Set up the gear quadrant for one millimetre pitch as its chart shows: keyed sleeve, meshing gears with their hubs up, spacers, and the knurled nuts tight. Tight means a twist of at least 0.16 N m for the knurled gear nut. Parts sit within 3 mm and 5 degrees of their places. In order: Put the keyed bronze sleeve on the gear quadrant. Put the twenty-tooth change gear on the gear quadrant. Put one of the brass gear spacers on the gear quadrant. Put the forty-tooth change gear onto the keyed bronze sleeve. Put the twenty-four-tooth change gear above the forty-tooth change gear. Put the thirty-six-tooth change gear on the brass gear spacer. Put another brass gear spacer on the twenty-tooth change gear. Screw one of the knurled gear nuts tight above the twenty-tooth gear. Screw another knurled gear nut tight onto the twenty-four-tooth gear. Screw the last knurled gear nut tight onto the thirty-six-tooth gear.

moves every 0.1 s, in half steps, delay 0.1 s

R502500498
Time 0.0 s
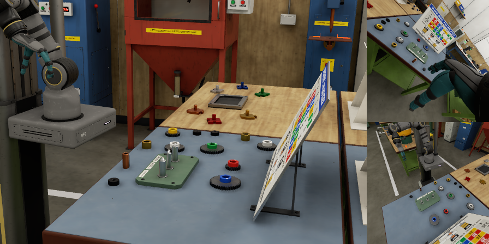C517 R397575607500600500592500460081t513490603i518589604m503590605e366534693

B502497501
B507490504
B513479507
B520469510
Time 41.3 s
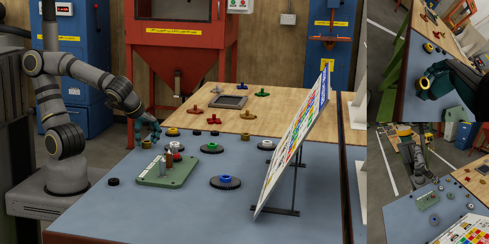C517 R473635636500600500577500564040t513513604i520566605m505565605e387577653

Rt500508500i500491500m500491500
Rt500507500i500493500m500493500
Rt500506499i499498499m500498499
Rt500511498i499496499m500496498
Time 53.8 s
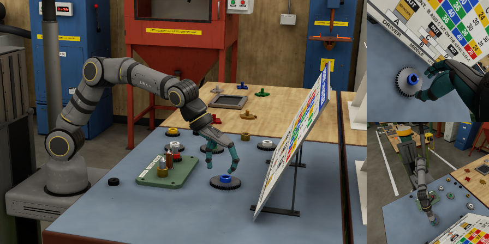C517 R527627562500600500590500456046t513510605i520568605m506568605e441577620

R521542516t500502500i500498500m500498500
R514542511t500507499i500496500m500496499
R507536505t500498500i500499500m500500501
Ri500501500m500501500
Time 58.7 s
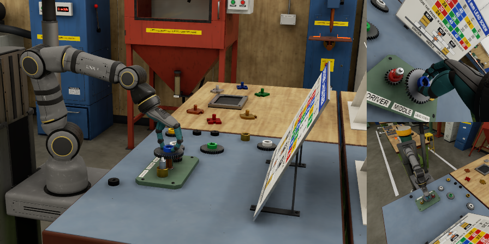C517 R492622586500600501589500454023t513522604i521557605m505557605e395570624

R500512498
R500512498
R502514500500502500500
R502514500500504500500
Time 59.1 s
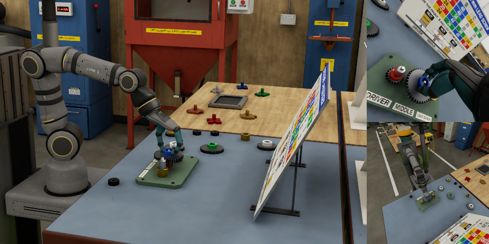C517 R492625585500600501589500454023t513522604i521557605m505557605e395570624

R500512500
R500512500500506500500
R500512500500506500500
R500512500500506500500
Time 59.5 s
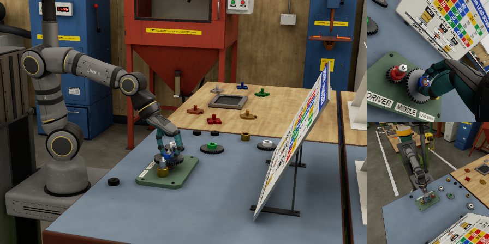C517 R492627586500600501588500452023t513522604i521557605m505557605e396570625

R500512498
R500512498500504500500
R502512498
R502512500
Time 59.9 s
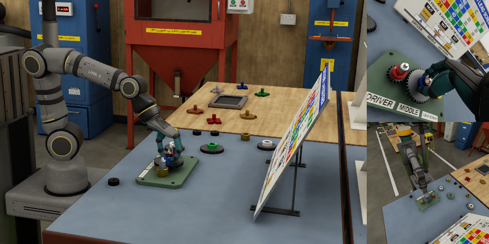C517 R492629586500600501586500450023t513522604i521557605m505557605e396570625

R500512500
R500512500
R500510498
R500508498
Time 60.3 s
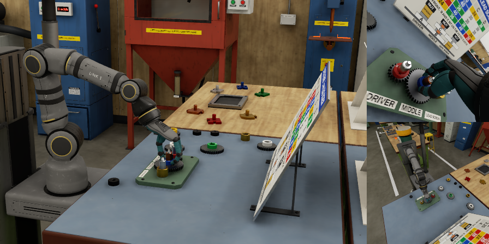C517 R492632586500600501586500449023t513522604i521557605m505557605e397569625

R500506500
hold
hold
Ri497486496m500488495
hold
hold
R500498498
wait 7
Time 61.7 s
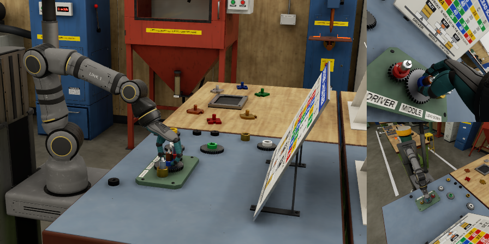C517 R492632586500600501586500449023t513522604i521557605m506557605e397569625

R500500500t502518494i498490497m500491497
R500504500t501505499i499497499m500497499
Rt500499500i500501500m500501500
R500506500t500499500i500501500
Rt500498500i500502500m500502500
Rt500498500i500502500m500502500
Rt500493500i500506500m500507500
Rt500490500i499509500m500510500
Rt500489500i499510500m500510500
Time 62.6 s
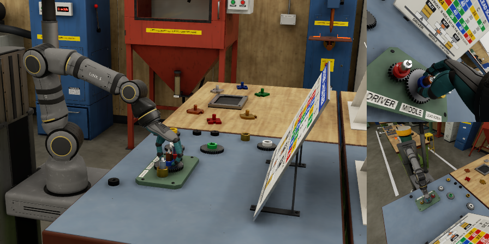C517 R492632586501600501586500449031t513518604i521562605m506562605e397569625

Rt500491500i499509500m500508500
Rt500494500
R502502498
R502496498t500502500i500501500m500501500
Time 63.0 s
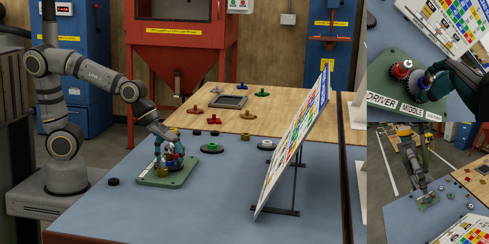C517 R492632586501600501586500449049t513509604i520570605m506570604e397569625

R502476498500498502500t500513499i500494500m500495500
R502450502t501522497i500489499m500490499
R501418518498496502500t501522496i500488499m500489498
R500406543498492500500t500492501i500503500m500502501
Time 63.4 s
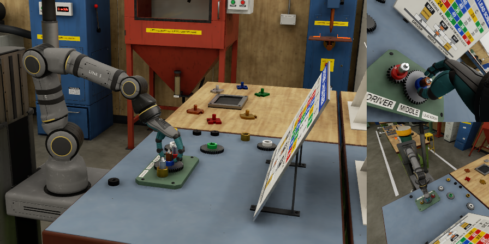C517 R492628586500600501586500450029t513523603i520564605m506564604e396570625

R498422585500490500500
R497450624500488500500
R498478652500486500500
R496498664500484502500t500497500
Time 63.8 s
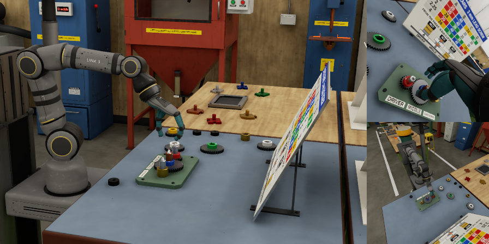C517 R492616600500600500589500455043t513512604i520568605m506568605e391571626

R497508668502484502500
R497512668502484500500
R497514670502484500500
R495514670502484500500
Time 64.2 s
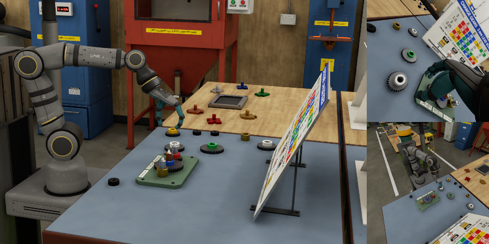C517 R491617627500600499593500462045t513511604i520569605m506568605e388572628

R496516666502484500500
R496518656502486500500
R498524632502488500500e540490505
R497530605
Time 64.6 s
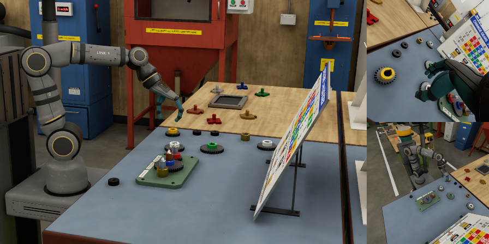C517 R490620653500600499595500470045t513511604i520569605m506568605e391571630

R499534571502494500500
R498534542
R500528520
R501522506
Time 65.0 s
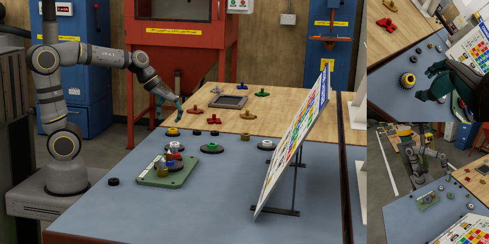C517 R490625665500600500596500473045t513511604i520569605m506568605e396570630

hold
hold
hold
hold
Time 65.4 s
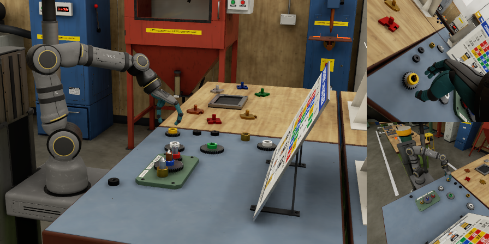C517 R490627665500600500596500473045t513511604i520569605m506568605e397570631

R510508510
R521518520t500502500i500497500m500498500
R524532523t500505500i500498501
R521542520t500502500i500498500
R512540510t500505500i500498500m500497500
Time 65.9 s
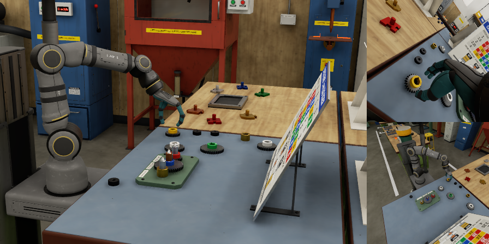C517 R492629667500600500596500473043t513512604i520567605m506567605e400569632

R505534505t500499500i500499500m500499500
R502520500
Rm500501500
hold
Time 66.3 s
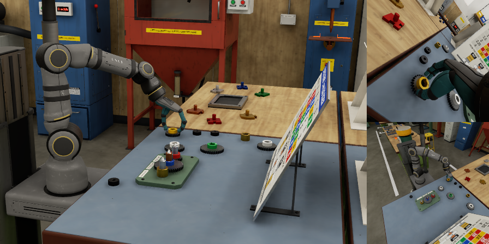C517 R494635669500600500596500473039t513514604i520566605m505565605e404569632

R500502498t500503500i500497500m500497500
Rt500509500i500492500m500491500
Rt500509500i501490500m500491500
Rt500503499i500499499m500499499
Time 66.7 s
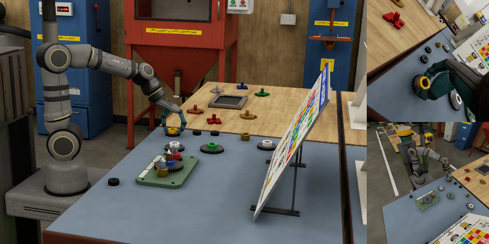C517 R494636669500600500596500473036t513515604i520563605m506564606e404569632

Rt500504499i500502499m500499498
R500500498500500500500t500505498i499503499
Rt500510499i500496500m500493499
Rt501510499
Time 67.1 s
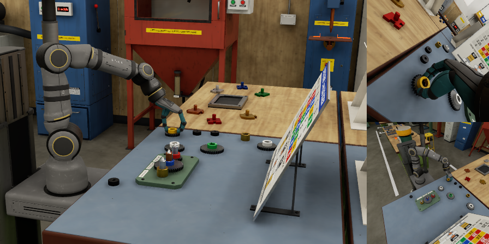C517 R494636669500600500596500473030t513519604i520561605m506562604e404569632

Rt501509499i500494500
Rt501511498i499493499m499494499
Rt501511497
R502498498t501512497m500494498
R500484498
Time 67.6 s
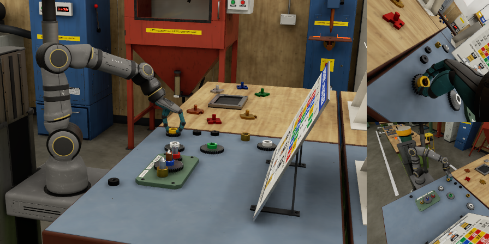C517 R494636669500600500596500473025t513522604i520559605m505558605e404569632

R501466496i499493498
R501442484500498500500
R501428464500496500500
R499428427500494500500t501513497
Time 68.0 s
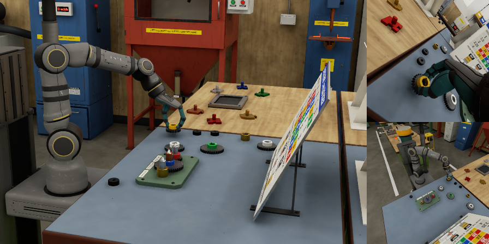C517 R494630668500600500596500474025t513522604i520559605m506558605e402569632

R498440392500492500500t501515496i499492498m499493498
R497454365500490500500t501516495i499491498
R496466349500488500500t502517495m499492498
R497474343500488500500
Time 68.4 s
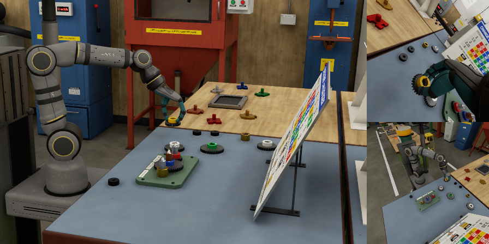C517 R493621651500600500598500478024t513522604i520559605m505558605e394570630

R495478340500486500500
R497480341500486500500
R495480340498486500500
R497482341498486500500e502502468
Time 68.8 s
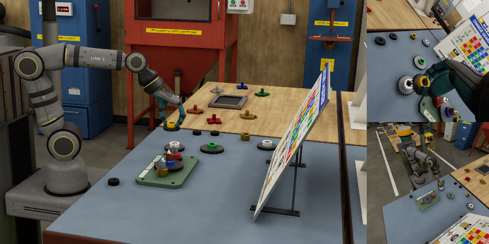C517 R493617626500600501599500485024t513522604i520559605m505558605e388572626

R495482340498488500500
R496486349498490500500
R495490361498492500500
R497496384498492500500
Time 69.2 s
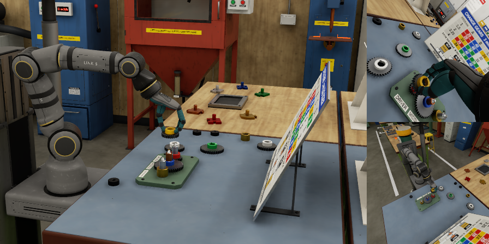C517 R492615602500600501600500492024t513522604i520559605m505558605e390572621

R497504406
R500512435
R499518459
R500518478t500517495
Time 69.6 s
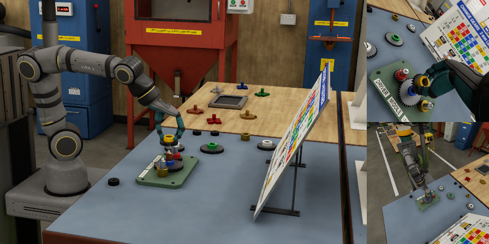C517 R492616587500600500600500495024t513522604i520559605m505558605e394571619

R502516490
R501510496
hold
hold
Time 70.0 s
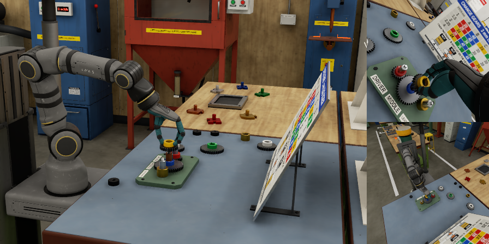C517 R492618586500600500600500495024t512522604i520559605m505558605e395571618

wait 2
R502504498500498500500
R500508498500496500500
R500512498
R500512498
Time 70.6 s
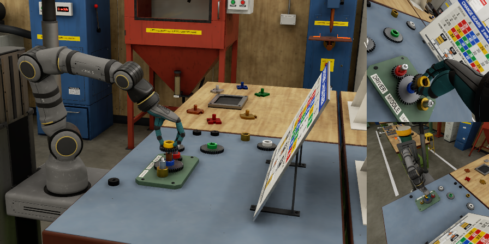C517 R492619585500600500600500496024t512522604i520559605m505558605e395571618

R502512500
R502514500
R500514500
R500514498
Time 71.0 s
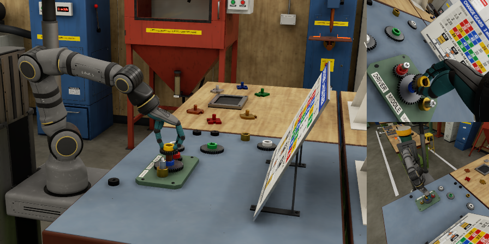C517 R492621585500600500600500497024t512522604i520559605m505558605e395571618

R500514498
R500514498
R500514500
R500514500
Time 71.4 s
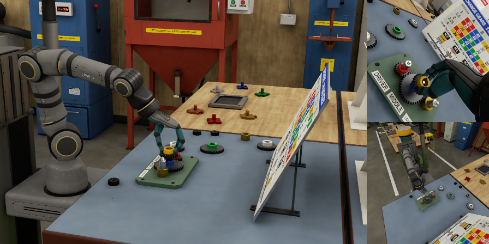C517 R492623585500600500600500497024t512522604i520559605m505558605e395571618

R502514500t502516495m501492496
R502514498
R500512498
R500510498
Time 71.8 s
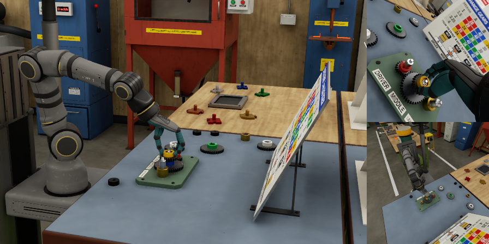C517 R492626585500600500600500497024t513522604i520559605m506558605e396571618

hold
hold
hold
R502500498
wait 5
